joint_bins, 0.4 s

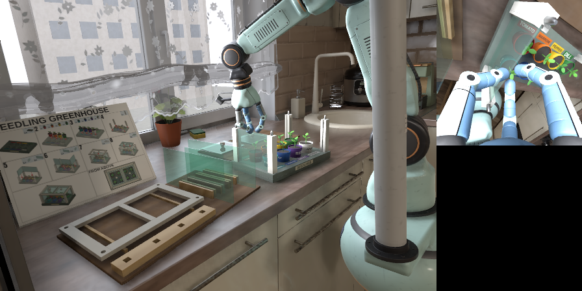R joints -16 7 107 -17 65 118, 409 50 162, 0 -24 -97, -8 -97 24, 13, tips 0 -9 144, 15 9 148, -14 10 147. Torso joints 304. Base. Camera -236 773 397, 72 -63 -28, -67 -74 -7

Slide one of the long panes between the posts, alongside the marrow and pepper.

118 138 101 152 138 103 43 128 122 130 129 128 127 127 128 128 128 128 128 128
